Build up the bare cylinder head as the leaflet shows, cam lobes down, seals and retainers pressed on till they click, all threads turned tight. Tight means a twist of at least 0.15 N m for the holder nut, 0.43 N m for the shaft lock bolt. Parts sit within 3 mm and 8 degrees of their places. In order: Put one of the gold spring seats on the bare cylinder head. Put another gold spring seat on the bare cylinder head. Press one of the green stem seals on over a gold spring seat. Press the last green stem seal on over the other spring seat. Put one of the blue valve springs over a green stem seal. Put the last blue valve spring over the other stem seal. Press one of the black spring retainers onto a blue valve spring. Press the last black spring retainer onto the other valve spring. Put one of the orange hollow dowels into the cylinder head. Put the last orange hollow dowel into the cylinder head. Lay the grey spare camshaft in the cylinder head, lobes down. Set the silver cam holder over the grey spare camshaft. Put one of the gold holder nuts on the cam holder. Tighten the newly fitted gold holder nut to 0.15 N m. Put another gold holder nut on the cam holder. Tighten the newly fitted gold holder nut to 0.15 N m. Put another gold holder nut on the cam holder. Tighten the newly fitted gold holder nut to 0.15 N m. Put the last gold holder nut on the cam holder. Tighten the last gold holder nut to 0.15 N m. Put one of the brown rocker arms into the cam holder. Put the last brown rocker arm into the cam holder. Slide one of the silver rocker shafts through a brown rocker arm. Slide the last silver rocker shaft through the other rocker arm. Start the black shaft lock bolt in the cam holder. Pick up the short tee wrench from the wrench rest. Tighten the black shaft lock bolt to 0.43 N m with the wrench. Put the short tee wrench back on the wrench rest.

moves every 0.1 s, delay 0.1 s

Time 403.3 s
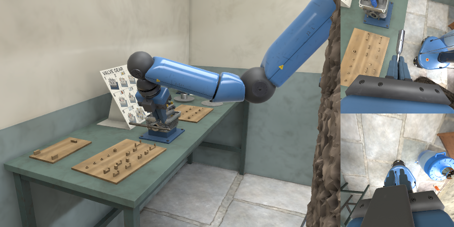C517 R691600608500600500599500488016e684559531 L490578487523585548590500457007e556541450

L485484526484507508500
L483483530481509510500
L486485526485508509500
L492488519489507507500
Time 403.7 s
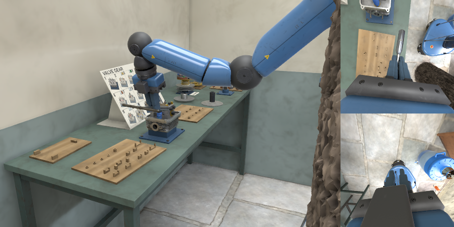C517 R691600608500600500599500488016e684559531 L483571499515596524585500447007e550535461

L494487520489509508500
L493485524488511510500
L495486523489511509500
L498489520491510508500
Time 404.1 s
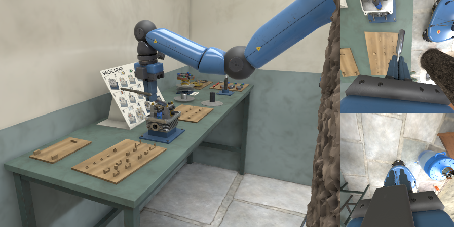C517 R691599608500600500599500488016e684559531 L480566509504600505576500435007e548529472

L498488523490511510500
L498486527489514512500
L500487525491513510500
L502490522493512509500
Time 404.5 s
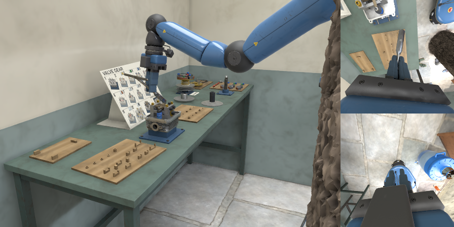C517 R691600608500600500599500488016e684559531 L479561520488599490562500422007e550526482

L502490525493514511500
L503490530492516513500
L504492529493516513500
L505494526495514512500
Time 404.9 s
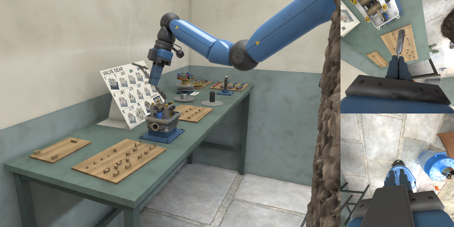C517 R691599608500600500599500488016e684559531 L481557531468593484543500410007e556526490

L506495526496515512500
L508495530496517513500
L513495539497521517500
L516496545498525519500
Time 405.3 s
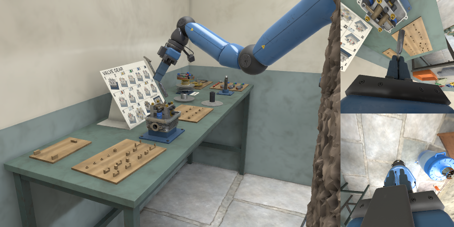C517 R691599608500600500599500488016e684559531 L484555544447584489520500402007e564530494

L515502537499521515500
L510508525500514510500
L505515512501507506500
L501518503
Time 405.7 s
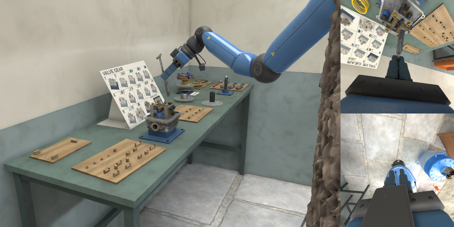C517 R692600608500600500599500488016e684559531 L490557559430571506492500400007e575536493

L500512501500501500500
L500504500
L501501500
hold
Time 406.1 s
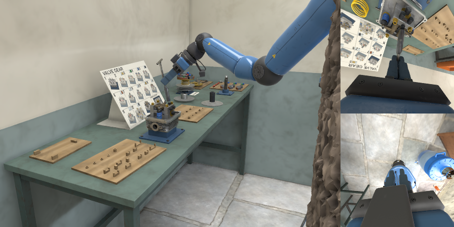C517 R691600608500600500599500488016e684559531 L489562559429570507491500400007e576538492

hold
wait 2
L500502499
L500504499501500501500
L501503499
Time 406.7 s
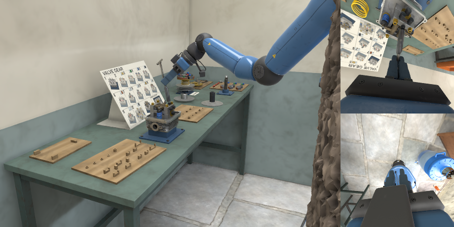C517 R691600608500600500599500488016e684559531 L489562559429570507491500400007e576538492

L501501499
L502500500
L503500500
L503500500
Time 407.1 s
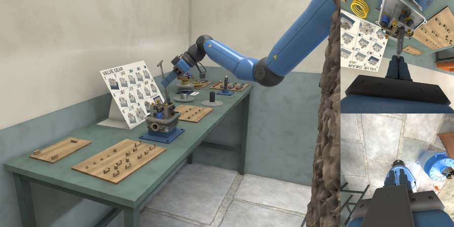C517 R691600608500600500599500488016e684559531 L490563559429570507491501400007e577539491

L503500499500500502500
L505499499500500504500
L506498499500500506500
L506498499501500506500
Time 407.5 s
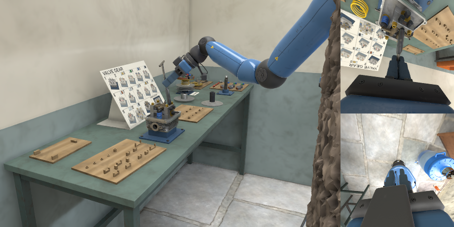C517 R691600608500600500599500488016e684559531 L491563559426567507491500400007e579541490

L506498499501500506500
L506498500500500506500
L505499500500500506500
L504500499500500504500
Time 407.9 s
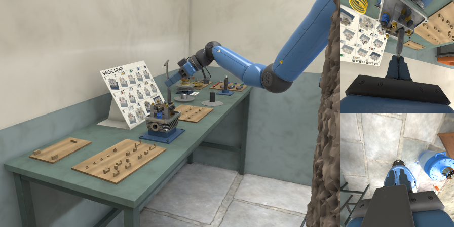C517 R691600608500600500599500488016e684559531 L493563559419558508491500400007e583544488

L502500500500500503500
L500501500
L499503499
hold
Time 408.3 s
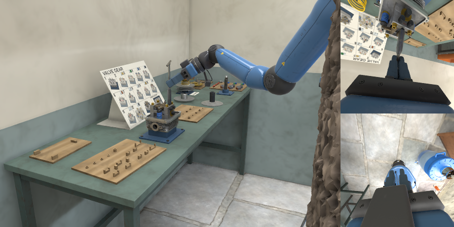C517 R691600608500600500599500488016e684559531 L494563559416554508491500400007e584545487

L500500500
L500500500
hold
L500500500500500500519
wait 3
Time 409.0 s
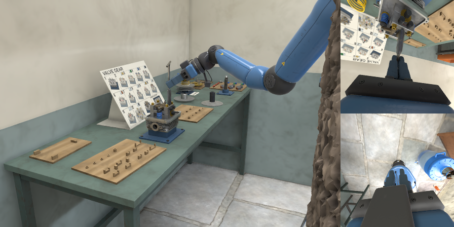C517 R691600608500600500599500488016e684559531 L494564559417554508491500400007e584545487

hold
hold
L501498499
L510493499501499500500
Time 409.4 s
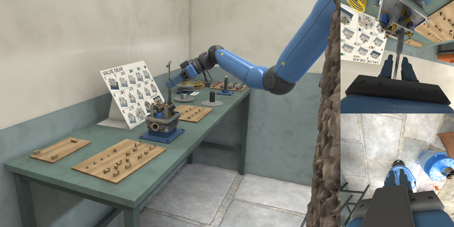C517 R691600608500600500599500488016e684559531 L494564559417554508491500400026e584545487

L519487498501498498500
L518485497503495494500
L513485498506491489500
L508483498511485483500
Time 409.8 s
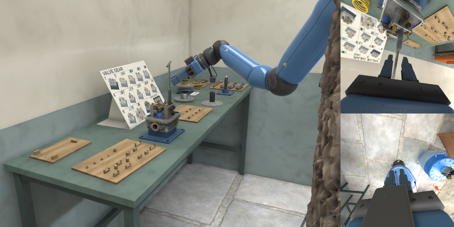C517 R691600608500600500599500488016e684559531 L500559558419558506495503400026e586545487

L506480498516481479500
L507478499520479479500
L507476499523478480500
L507475500526478483500
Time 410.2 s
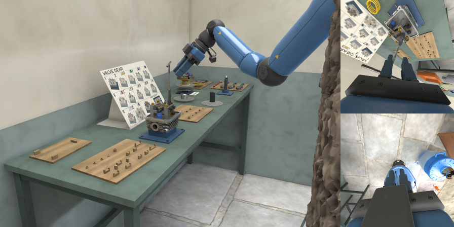C517 R691600608500600500599500488016e684559531 L504551557437578503525523406026e579538494

L505474500526478486500
L501478500521477488500
L495484501514475487500
L488493501505473483500
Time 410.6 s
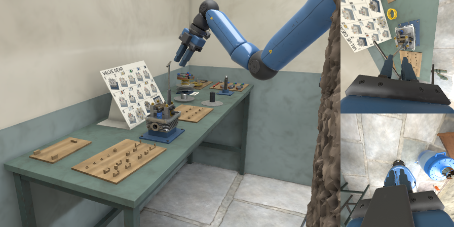C517 R691599608500600500599500488016e684559531 L506540557454587515561544434026e572534495

L485499501498472478500
L484501501497472476500
L485500502499474477500
L489501501501479482500
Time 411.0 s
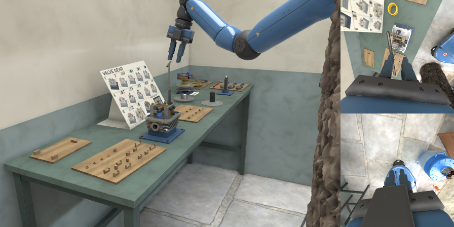C517 R691600608500600500599500488016e684559531 L500539558479598501593520468026e559516503

L493504500502486488500
L497511500501493494500
L499515501501498498500
L500511501
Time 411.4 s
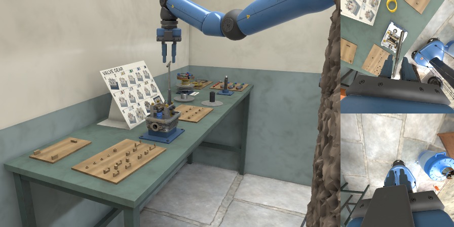C517 R691599608500600500599500488016e684559531 L496541558500600500600500491026e551503504

L500504500500500500500
L500500500
hold
L501499499500500500474
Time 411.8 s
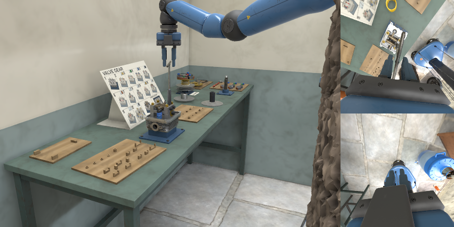C517 R691600608500600500599500488016e684559531 L496544559500600500600500491026e551504503

hold
L500500500
hold
hold
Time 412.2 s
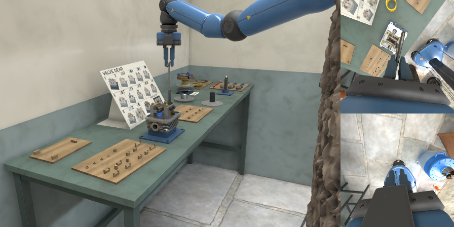C517 R691600608500600500599500488016e684559531 L496544559500600500600500491008e551504503

hold
L500500500500504500500
L500500500500524500500
L500500500500546500500
